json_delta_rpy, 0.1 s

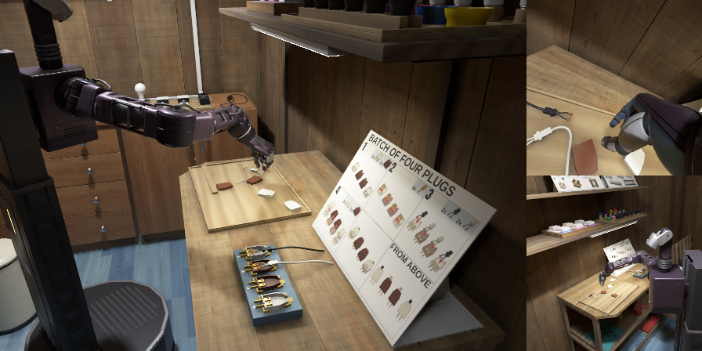R 487 -420 76, 12 15 -98, 66 -75 -3, 9, tips 12 24 105, 12 55 106, 6 37 63, -8 34 55, -18 33 50. Base. Camera -348 -1250 587, 64 64 -42, 70 -72 -2

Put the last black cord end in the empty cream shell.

{"arm": {"position": {"x": 16.0, "y": 17.3, "z": -1.0}, "rotation": {"roll": 0.1, "pitch": -0.6, "yaw": 4.0}}}
